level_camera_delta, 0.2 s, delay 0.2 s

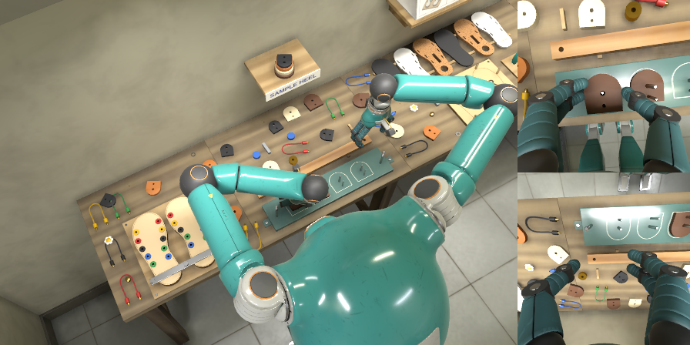R 264 1325 816, 0 100 0, -88 0 -48, 68, tips 0 -43 145, 12 42 147, -12 42 147. L 35 1410 658, -18 92 34, 95 8 31, 50, tips 0 34 145, 12 -30 146, -12 -36 146. Base. Camera 1475, -5 88 47, 100 6 0

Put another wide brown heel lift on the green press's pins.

R500500500500500500499t500500500i500500500m500500500 L500520500500500500485t500496499i500500500m500506499 B500500500
